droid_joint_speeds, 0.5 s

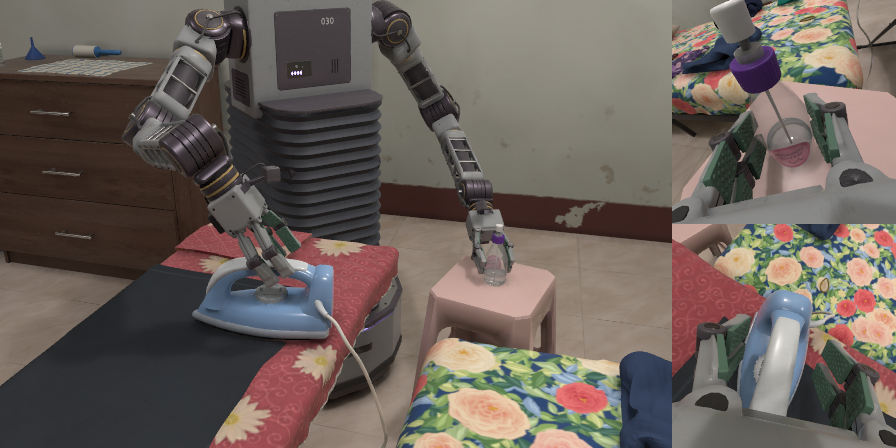R joints 52 37 -25 60 -108 87 -57, 746 -372 324, 27 48 -84, 86 -51 -1, 81. L joints -15 40 -18 102 -144 11 -4, 545 263 83, 82 -35 -46, -40 -92 0, 55. Torso joints 146. Camera 1624 -718 781, -82 42 -39, 46 89 -2

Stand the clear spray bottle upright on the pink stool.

[0.01, -0.02, -0.01, -0.05, 0.00, -0.01, -0.04, 0.28, -0.01, -0.05, 0.03, -0.02, 0.09, 0.02, -0.15, 0.60, 0.000]
